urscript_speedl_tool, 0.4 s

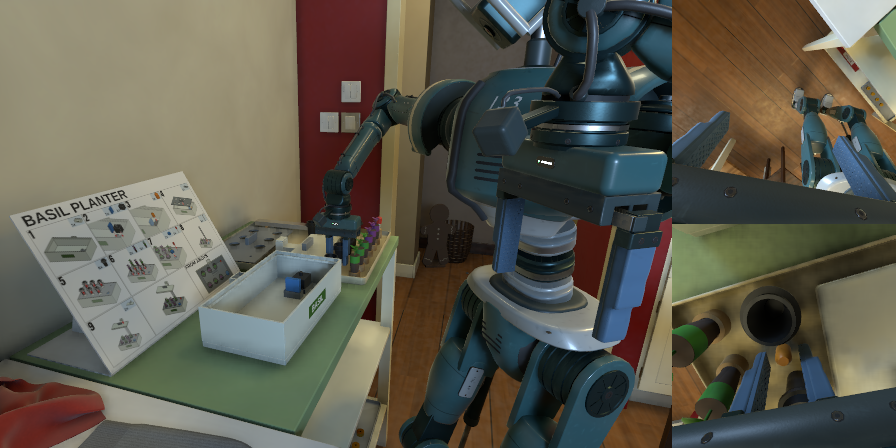R 7 417 1014, 0 100 0, -94 0 33, 31. L 181 154 315, 0 100 1, -25 -1 97, 110. Base. Camera 447, 0 30 95, 100 0 0

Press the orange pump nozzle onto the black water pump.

speedl(in_tool([0.000, 0.002, 0.013, 0.00, 0.00, 0.00]), a=5) # right
rq_move(182) # right
speedl(in_tool([0.000, 0.000, 0.000, 0.00, 0.00, 0.00]), a=5) # left
rq_move(0) # left
set_base([0.000, 0.000, 0.000])
